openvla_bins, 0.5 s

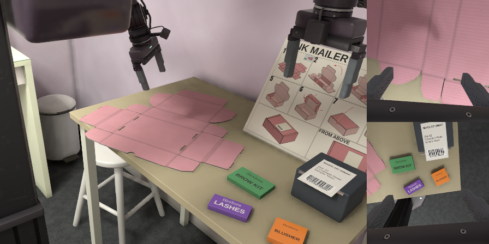R 249 -79 659, -5 88 47, 62 40 -68, 110. L -97 -148 1158, 25 81 54, -39 59 -71, 110. Base. Camera 551, 5 -88 -47

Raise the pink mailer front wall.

128 128 128 128 128 128 255 62 141 112 101 124 161 255 128 128 128
